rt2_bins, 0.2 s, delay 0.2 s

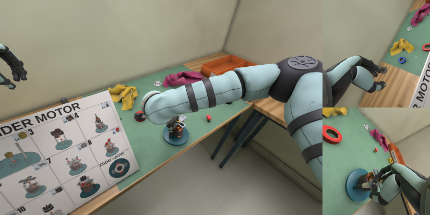R 501 -94 92, -9 -17 -98, 87 -49 0, 1, tips 12 28 90, 17 46 91, 5 38 53. L 483 308 327, 0 0 -100, -99 -12 0, 23, tips 13 -22 104, 20 -57 105, 5 -57 106. Base. Camera 175 -7 506, 72 -8 -69, -10 -99 2

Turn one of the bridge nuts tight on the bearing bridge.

0 128 128 128 128 128 128 241 127 126 128 128 131 128 128 128 128 128 128 128 128 128 128 183 128 128 128 128 128 128 128 128 128 128 128 128
